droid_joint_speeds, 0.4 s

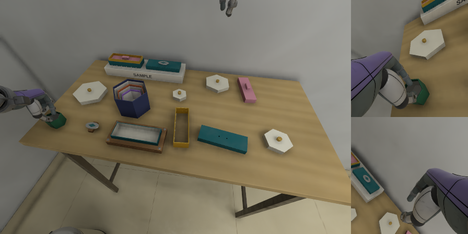R joints 134 46 -81 86 -105 83 -140, 618 -222 1153, 1 0 -100, 100 0 1, 15, tips 15 26 124, 15 67 125, 6 44 74, -10 40 66. L joints 105 72 -89 103 58 -50 44, 552 346 891, 0 0 -100, -100 -3 0, 5, tips 16 -33 122, 17 -61 123, 6 -44 74, -10 -40 66. Torso joints 409. Base. Camera 169 -12 1283, 62 -10 -78, -16 -99 0

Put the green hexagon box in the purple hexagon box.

[0.00, 0.00, 0.00, 0.00, 0.00, 0.00, 0.00, 0.85, 0.000, 0.000, 0.000, 0.000, 0.000, 0.000, 0.000, 0.000, 0.000, 0.000, 0.000, 0.000, 0.00, 0.00, 0.00, 0.00, 0.00, 0.00, 0.00, 0.48, -0.001, 0.027, -0.002, -0.004, -0.027, -0.001, 0.000, 0.000, 0.000, 0.000, 0.000, 0.000, 0.000, 0.000, 0.000, 0.000]
